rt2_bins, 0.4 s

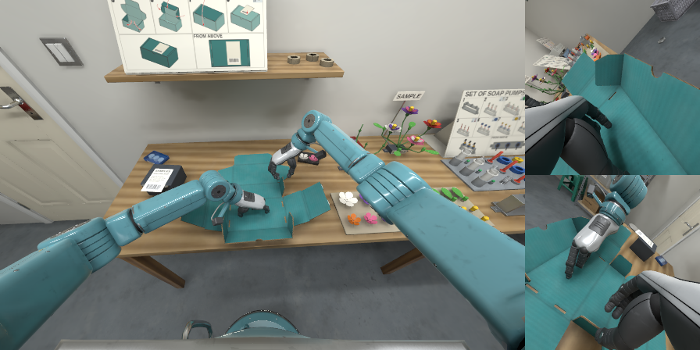R 586 -78 95, -4 -10 -99, -1 99 -10, 26, tips 15 27 124, 21 67 125, 4 68 125. L 469 30 16, 12 2 -99, -15 99 0, 55, tips 13 1 124, 13 -94 125, 7 -44 67. Base. Head 0 48. Camera 144 0 585, 67 0 -74, 0 -100 0

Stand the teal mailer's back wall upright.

0 138 131 104 126 107 134 186 128 128 128 128 128 128 128 128 128 128 128 128 128 128 128 150 128 128 128 128 128 128 128 128 128 128 128 128 128 128
